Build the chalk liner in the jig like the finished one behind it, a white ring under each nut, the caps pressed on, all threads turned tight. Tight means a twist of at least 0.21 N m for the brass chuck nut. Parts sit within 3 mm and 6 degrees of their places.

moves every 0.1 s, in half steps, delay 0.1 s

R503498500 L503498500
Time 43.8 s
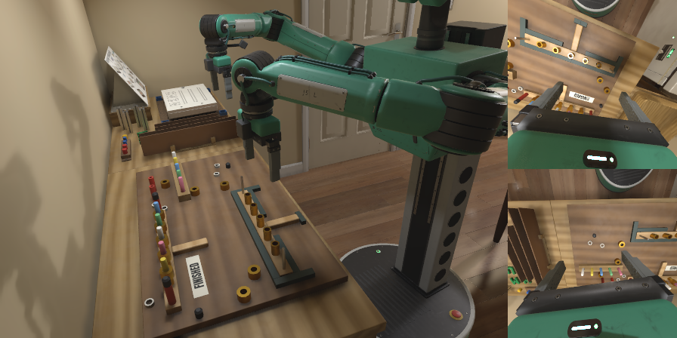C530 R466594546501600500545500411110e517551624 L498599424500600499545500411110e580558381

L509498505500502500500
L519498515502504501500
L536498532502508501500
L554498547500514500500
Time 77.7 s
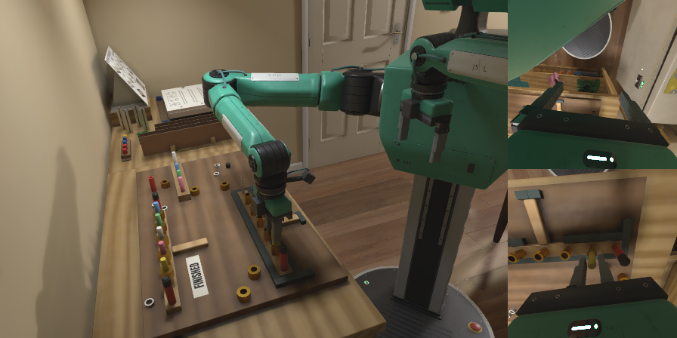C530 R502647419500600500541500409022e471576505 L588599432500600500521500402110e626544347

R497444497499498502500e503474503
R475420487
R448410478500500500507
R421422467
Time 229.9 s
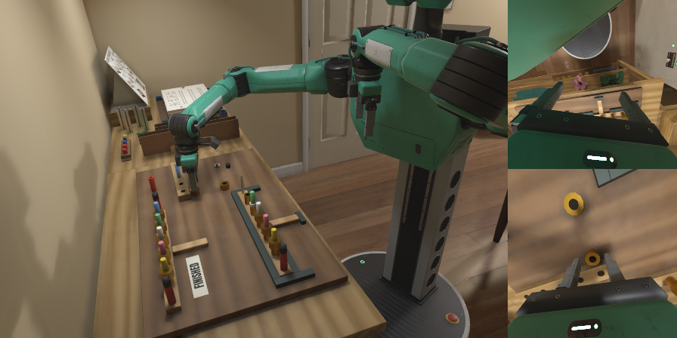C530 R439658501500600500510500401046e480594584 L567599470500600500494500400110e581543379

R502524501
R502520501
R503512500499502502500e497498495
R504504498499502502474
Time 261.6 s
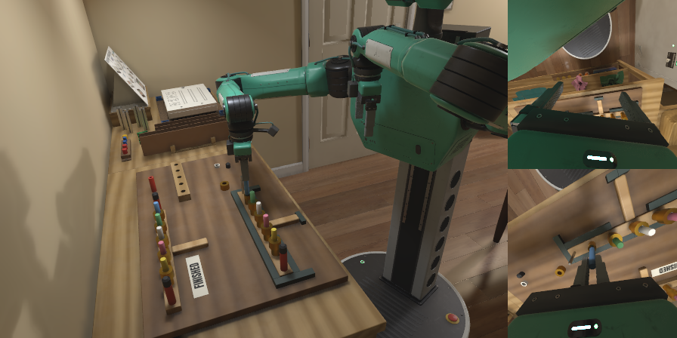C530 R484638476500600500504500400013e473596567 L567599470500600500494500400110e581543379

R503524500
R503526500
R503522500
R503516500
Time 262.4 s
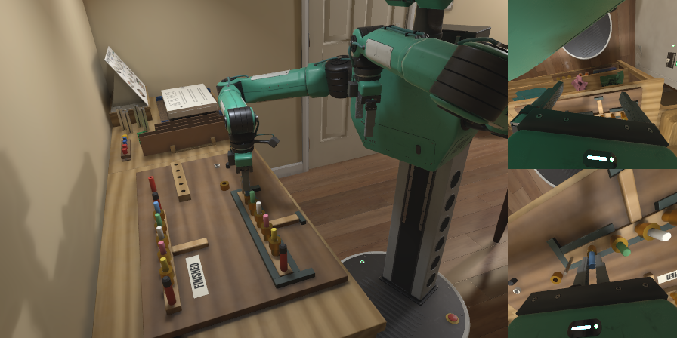C530 R484647476500600500504500400013e474599568 L567599470500600500494500400110e581543379

R503498500500500500510
hold
hold
hold
R503482500
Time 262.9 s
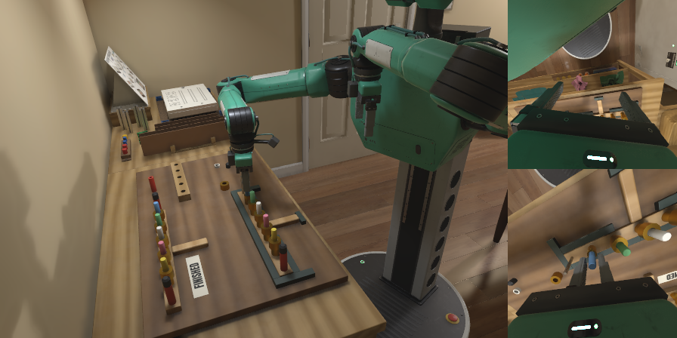C530 R484647476500600500504500400023e474599568 L567599470500600500494500400110e581543379

R503454503
R494434521
R479430550502502501500
R467448581502504501506
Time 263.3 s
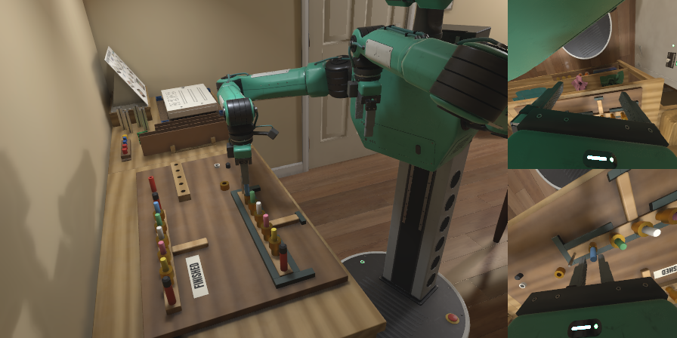C530 R484639477500600500504500400023e474596569 L567599470500600500494500400110e581543379

R456478604500506500500
R449506616500506500511
R447522615500506500500
R450534612500506500500
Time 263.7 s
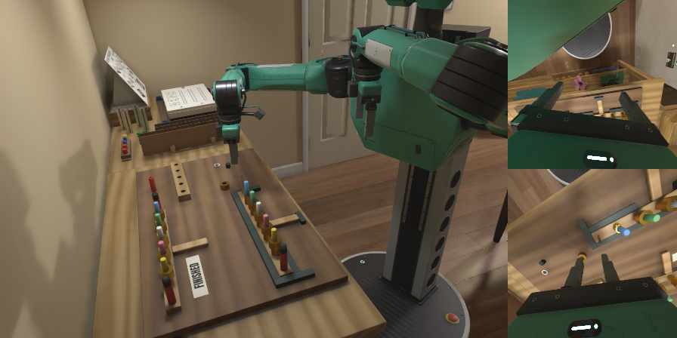C530 R474633499500600500501500400035e483591590 L567599471500600500494500400110e581543379

R451542610500506500500
R451550610502506501500
R452556606502506501500
R454560600500506500500
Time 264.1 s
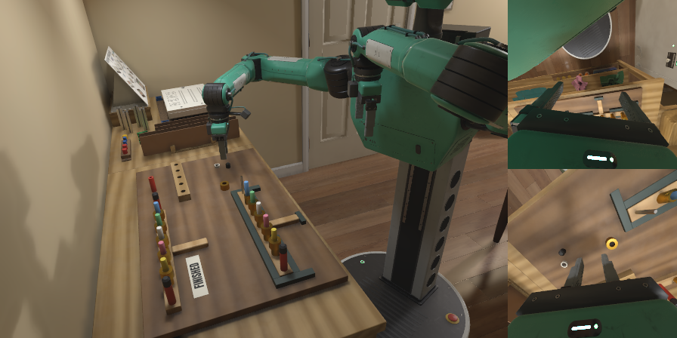C530 R463642523500600500496500400035e498586610 L567599470500600500494500400110e581543378

R458564592
R467558571502502501500
R481546542502502501500
R493528518
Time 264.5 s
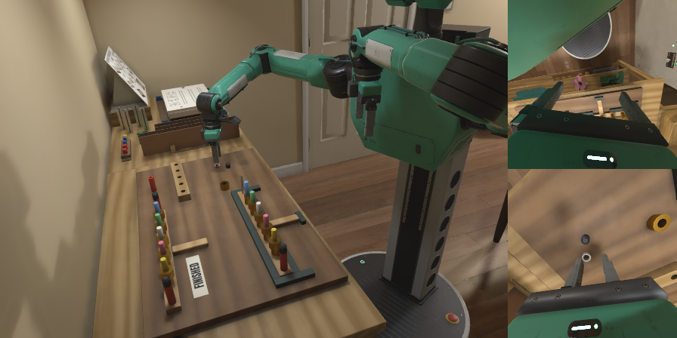C530 R455656543501600500493500400035e507582618 L567599470500600500494500400110e581543378

R501510506
hold
hold
hold
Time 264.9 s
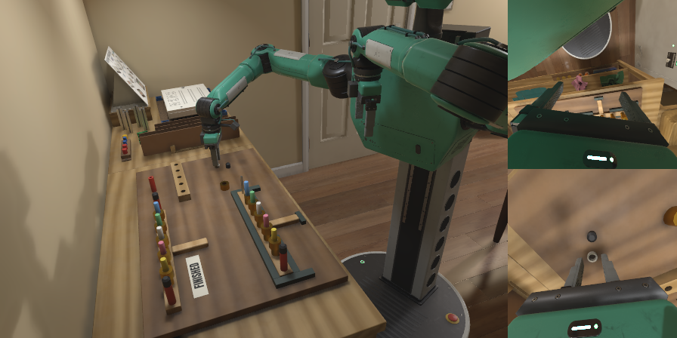C530 R453660546500600500493500400035e507582618 L567599470500600500494500400110e581543378

hold
hold
R503496497
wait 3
R503506500
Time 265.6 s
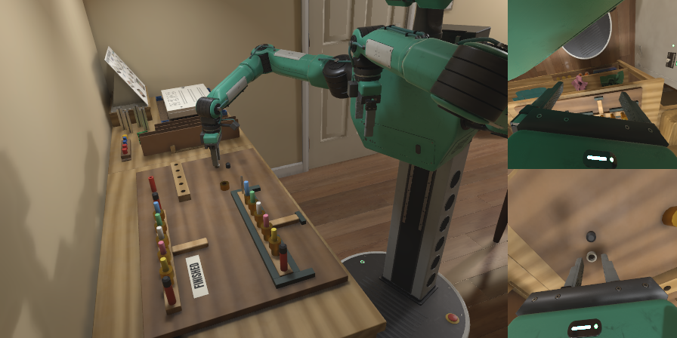C530 R453660546500600500493500400035e507582618 L567599470500600500494500400110e581543378

R503514500
R502518501
R500516500
R501510498
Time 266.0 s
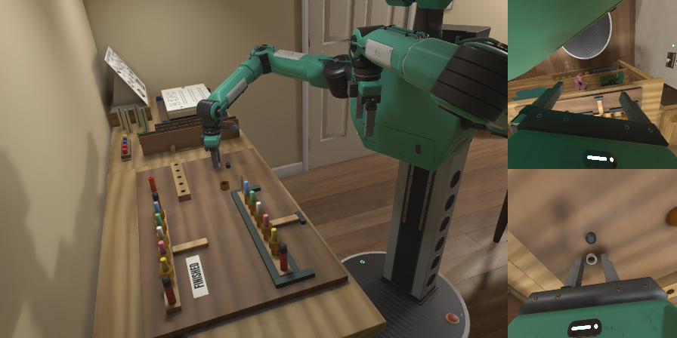C530 R453663546500600500493500400035e506582618 L567599470500600500494500400110e581543378

R503504500499502502481
hold
R503500503500500500500
hold
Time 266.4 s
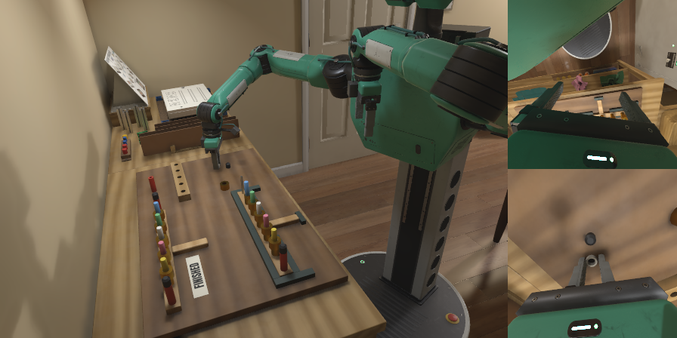C530 R453665545500600500492499400020e506582618 L567599470500600500494500400110e581543378

R504496498
R507478488500498500500
R514456473500496500500
R527440448502494501500
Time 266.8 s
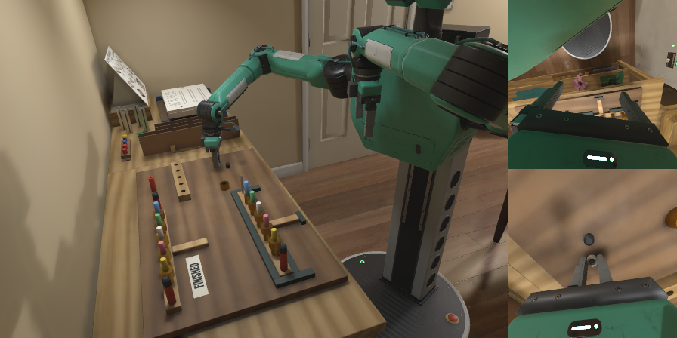C530 R454662544500600500493500400020e506582618 L567599470500600500494500400110e581543378

R538436422502490501500
R544438409500486500500
R545442405500482500500
R547448402500480500500e443520440
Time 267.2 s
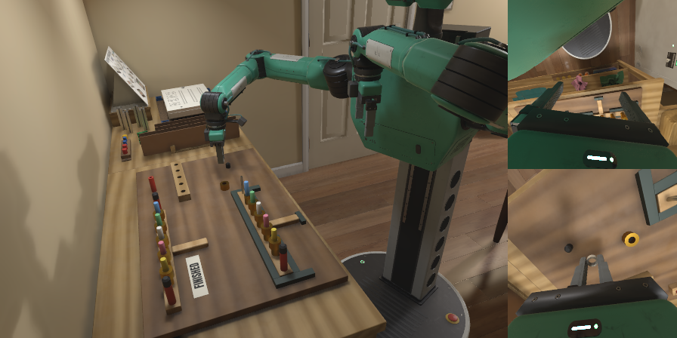C530 R461649527500600500502500400020e500586613 L567599470500600500494500400110e581543378

R548452400500482500500e440518428
R547454399500482500500e439518419
R550458398500480500500e440514409
R549460396500480500500
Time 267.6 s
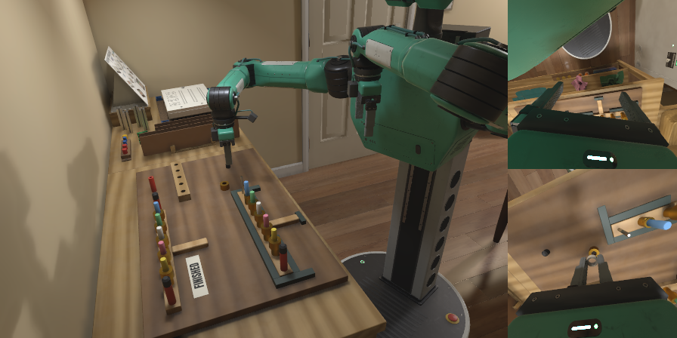C530 R471639505500600500516500401020e488590598 L567599470500600500494500400110e581543379

R549466396500482500500
R547476402498486499500
R544486412498488499500
R531500437500492500500
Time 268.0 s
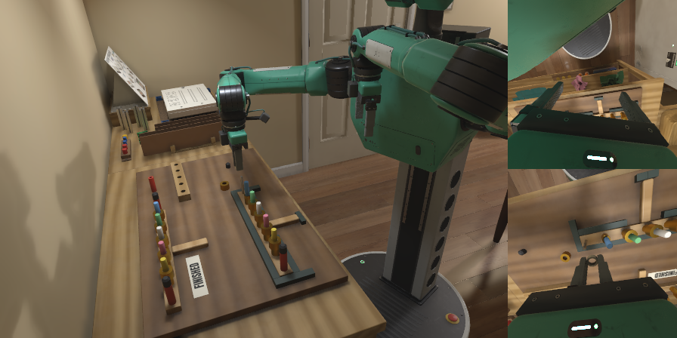C530 R480633482500600500528500404020e476592576 L567599470500600500494500400110e581544379

R519510464499496502500
R509508486
R504502498500498500500
hold
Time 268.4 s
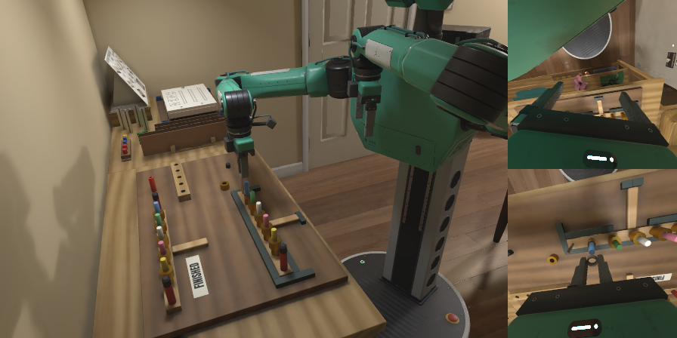C530 R483634475500600500531500405020e473594566 L567599470500600500494500400110e581543379

R503498500500500500500
hold
hold
hold
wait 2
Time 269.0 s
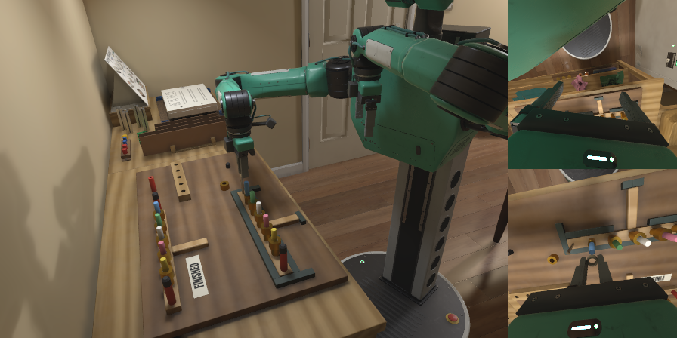C530 R483634475500600500532500405020e473594566 L567599470500600500494500400110e581544379

hold
hold
R504500501
hold
R503498500
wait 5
R507510501
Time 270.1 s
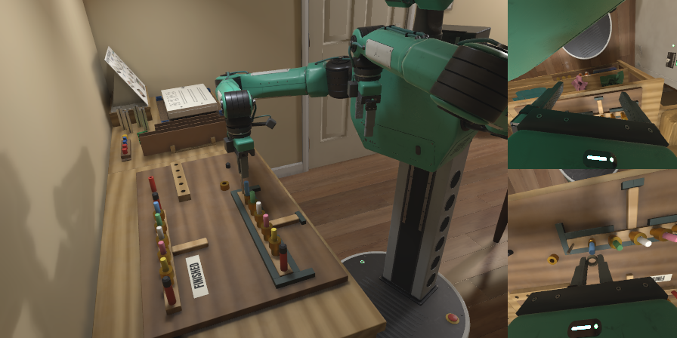C530 R483635475500600500532500405020e473594566 L567599470500600500494500400110e581544379

R509520502
R507522501
R504520501
R504518501
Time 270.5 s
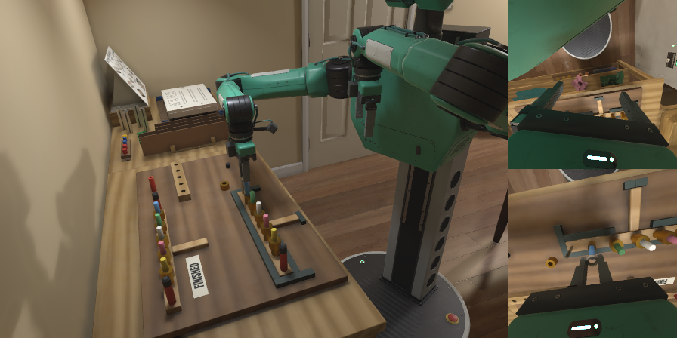C530 R484639476500600500532500405020e473596567 L567599470500600500494500400110e581544379

R503516500
R503522500
R503532500
R503538500
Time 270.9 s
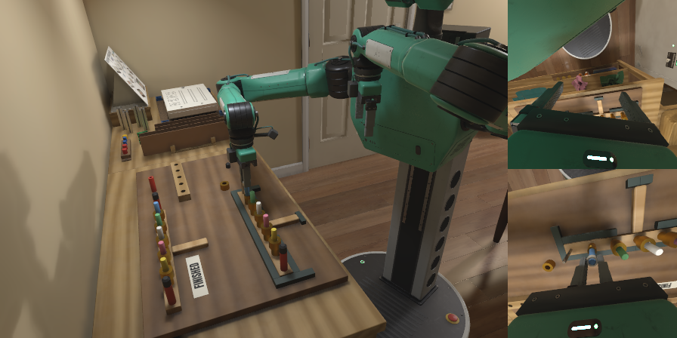C530 R484644476500600500532500405020e474597567 L567599470500600500494500400110e581544379

R501538498
R503530500
R503518500
R503508500
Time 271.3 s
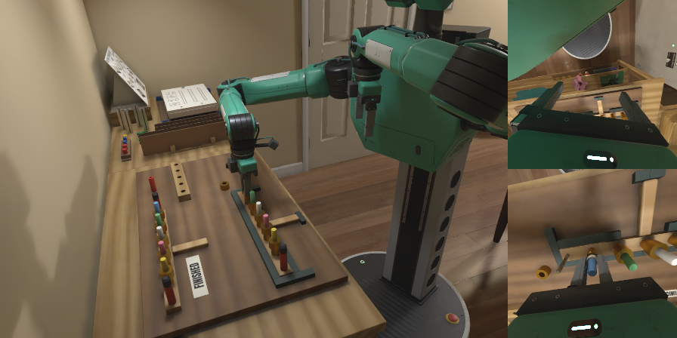C530 R484652476500600500532500405020e474601568 L567599470500600500494500400110e581544379

hold
hold
R503500500500500500510
hold
hold
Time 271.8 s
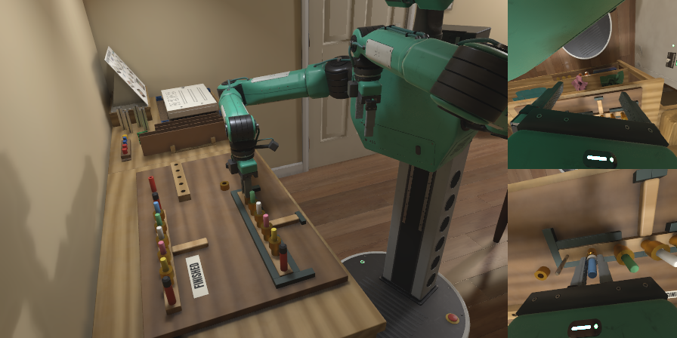C530 R484652476500600500532500405023e474601568 L567599470500600500494500400110e581544379

hold
R503482500
R503460500
R500434503500498500500
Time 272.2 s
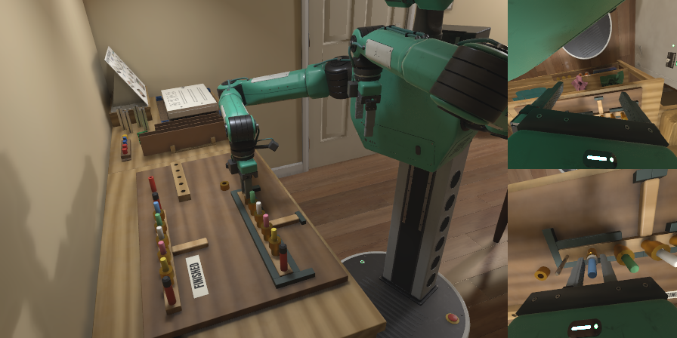C530 R484651476500600500532500405030e474601568 L567599470500600500494500400110e581544379

R498412509e496462499
R487414525500496500508e502462517
R469436550500494500500e512470549
R453472573500496500508e524482572
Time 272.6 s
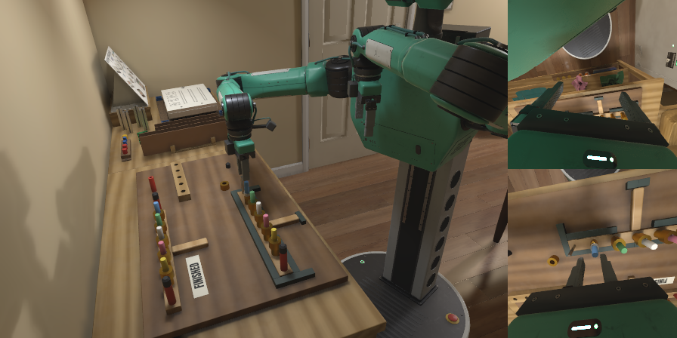C530 R483635478500600500533500406038e474594570 L567599470500600500494500400110e581543379

R443506585500496500500e534492585
R442538584502494501500e537494582
R448562576502494501500e537502572
R459576559500496500500
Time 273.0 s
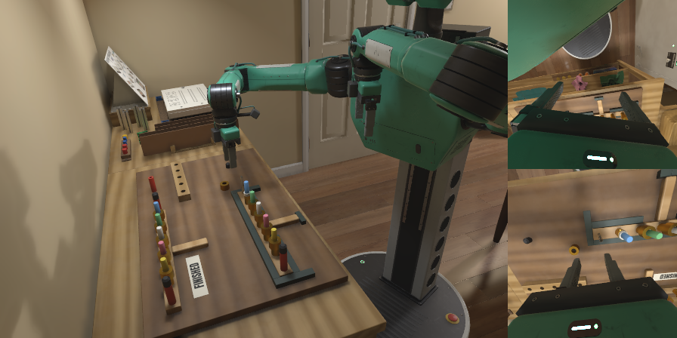C530 R471636496500600500537500407046e481591587 L567599471500600500494500400110e581543379

R470586543500496500500
R484576526
R494552511
R499528504
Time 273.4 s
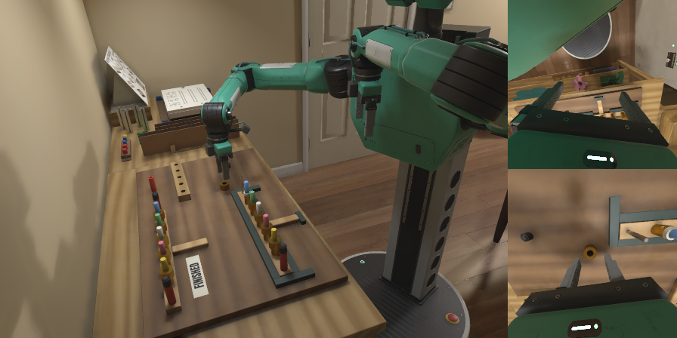C530 R464653506501600500540499408046e487593596 L567599470500600500494500400110e581543379

R503510500
hold
hold
hold
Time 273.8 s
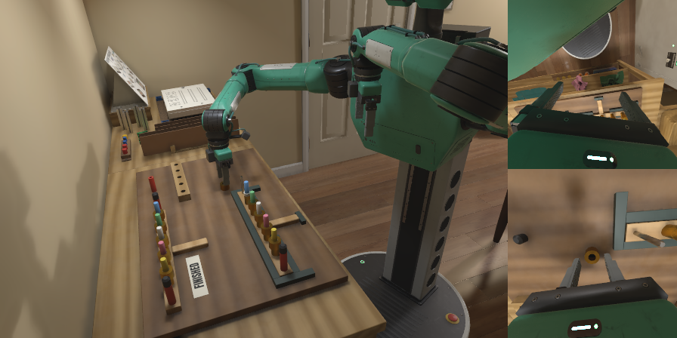C530 R464657506500600500540500408046e487594596 L567599470500600500494500400110e581543379

hold
R503508500502498501500
R502520501502496501500
R502526501
R503524500500498500500
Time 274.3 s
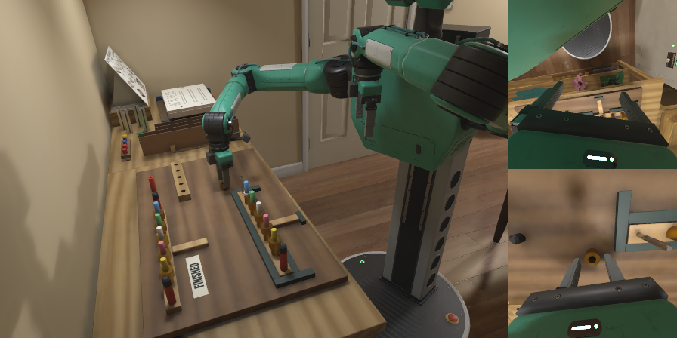C530 R463660507500600500541500409046e487595596 L567599470500600500494500400110e581543379

R504518501500496500500
R503508500500496500474
R503502500
hold
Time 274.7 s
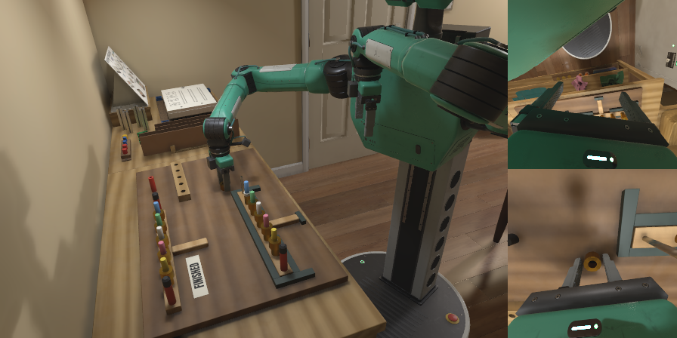C530 R463664507500600500543500410031e487596596 L567599470500600500494500400110e581543379

R503498500
R503494500
R505474497499494502500
R510448490499486502500
R520424475500472500500
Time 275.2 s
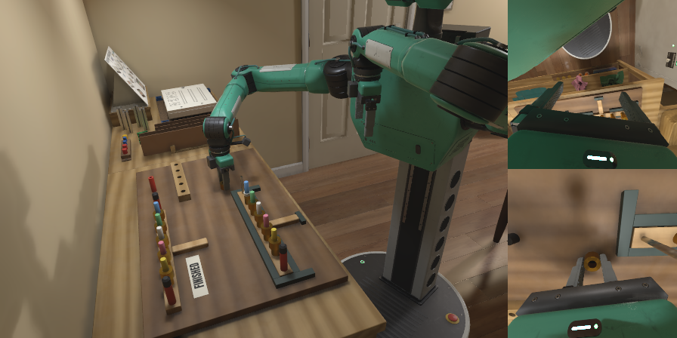C530 R464662506500600500545500411030e487595596 L567599470500600500494500400110e581543379

R530410457500458500500
R540410442502442501500e468488445
R549416431502430501500
R552424424502426501500
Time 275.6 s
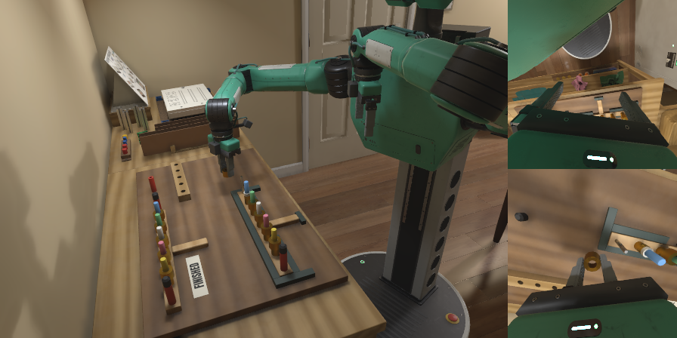C530 R469645498500600500570500428030e483593590 L567599470500600500494500400110e581543379

R556434422501426498500
R555452423501436498500
R550472430500452500500
R535494451500468500500
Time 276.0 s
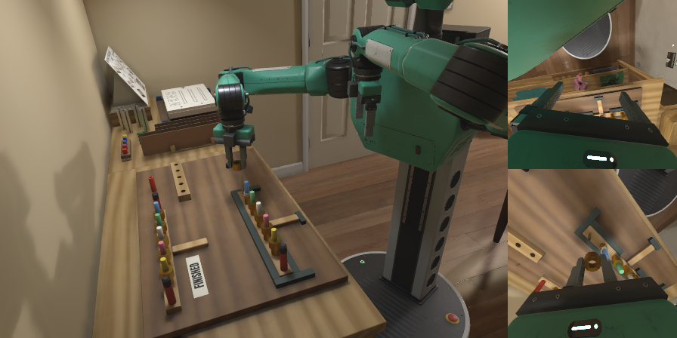C530 R480631481500600500597500474030e474592572 L567599470500600500494500400110e581543379

R519510474500480500500
R509510492
R504502498499498502500
hold
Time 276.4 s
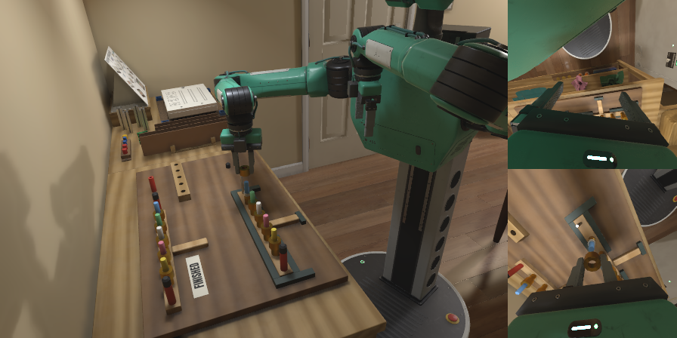C530 R484632474500600500600500491030e472593564 L567599470500600500494500400110e581543379

R503498500
hold
hold
hold
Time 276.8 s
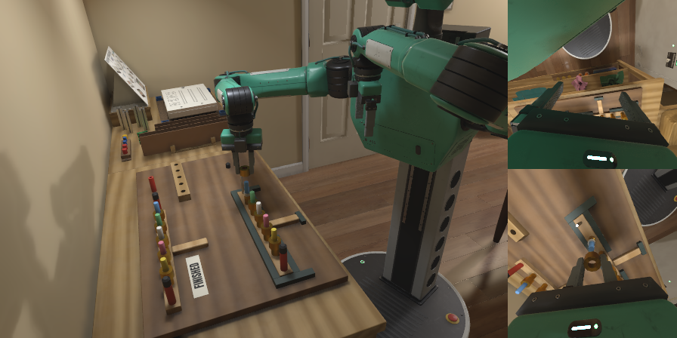C530 R484632473500600500600500491030e472593564 L567599470500600500494500400110e581543379

hold
R502512507500498500500
R503528513
R503538513500496500500
R503538505
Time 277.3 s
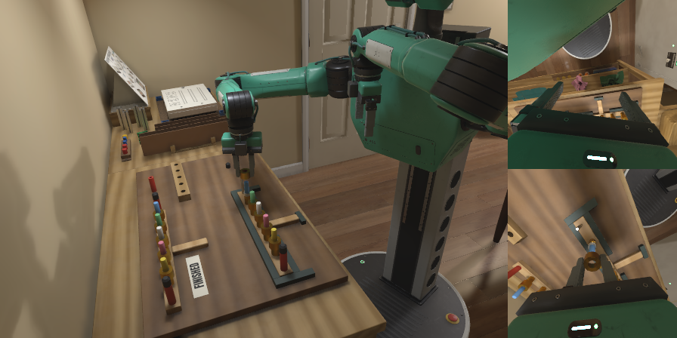C530 R484636475500600500600500492030e473594566 L567599470500600500494500400110e581543379

R502530501500496500500
R503524500
R503520500500498500500
R503518500500496500500
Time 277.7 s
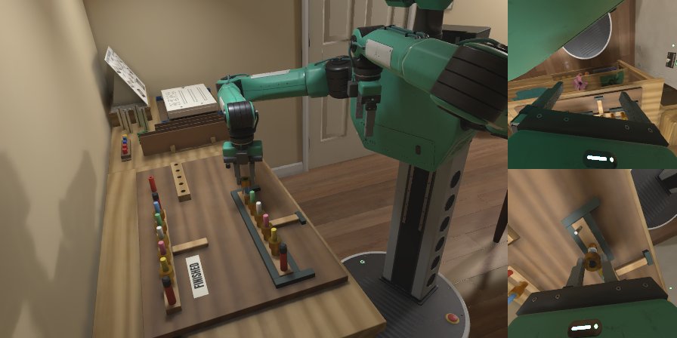C530 R484643476500600500600500495030e474597567 L567599470500600500494500400110e581543379

R503520500
R503524500500498500500e501506498
R503522500500498500500e500502503
R503518500
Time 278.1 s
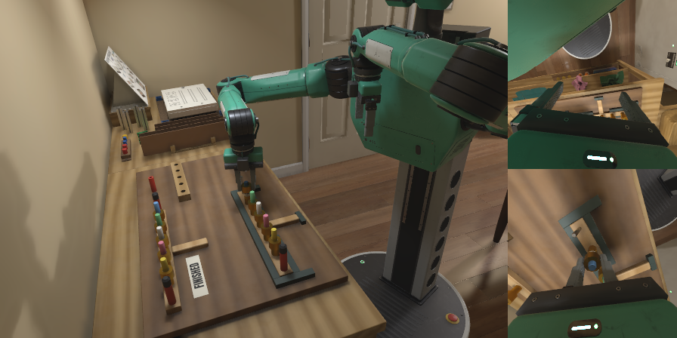C530 R484648476500600500600500497030e474599568 L567599470500600500494500400110e581543379

R503514500
R503510500
R503508500
R503506500
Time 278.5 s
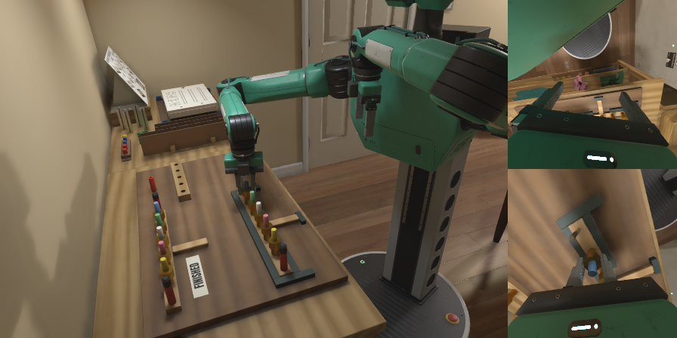C530 R484652476500600500600500498030e474599568 L567599470500600500494500400110e581543379

R501502498
R501500498
hold
hold
hold
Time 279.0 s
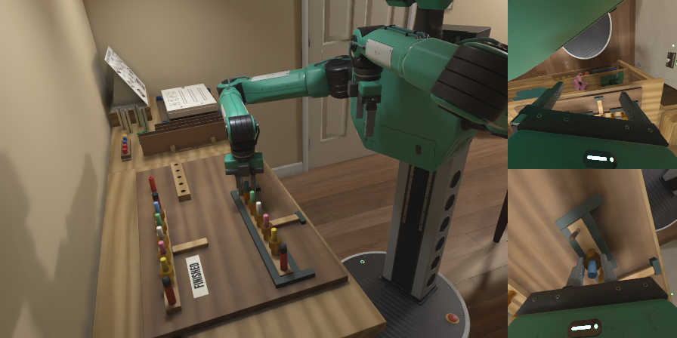C530 R485652476501600500600499498030e474600568 L567599470500600500494500400110e581543379

R501500498499550502500
R501500498499600502500
R501500498500618500500
R501500498499620502500
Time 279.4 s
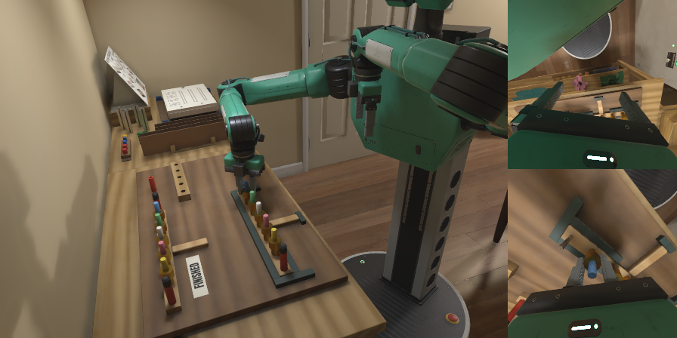C530 R485652476500600500588500453030e474601568 L567599470500600500494500400110e581544379

R501500498499622502500
R501500498497622500500
R501500498497622500500e502504501
R501500498497622500500
